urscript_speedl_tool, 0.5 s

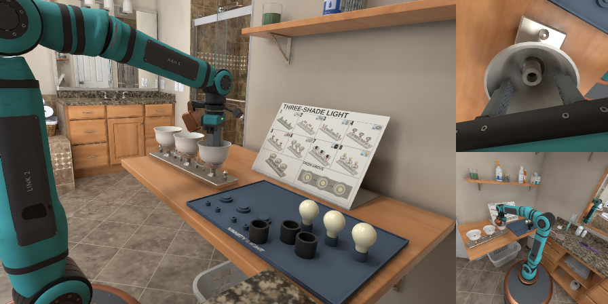R -37 240 920, 0 100 0, -23 0 -97, 64. Base. Camera 1156, 1 26 97, 100 -5 0

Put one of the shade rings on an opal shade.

speedl(in_tool([0.001, 0.002, -0.057, 0.00, 0.00, 0.00]), a=5)
rq_move(113)
set_base([0.000, 0.000, 0.000])
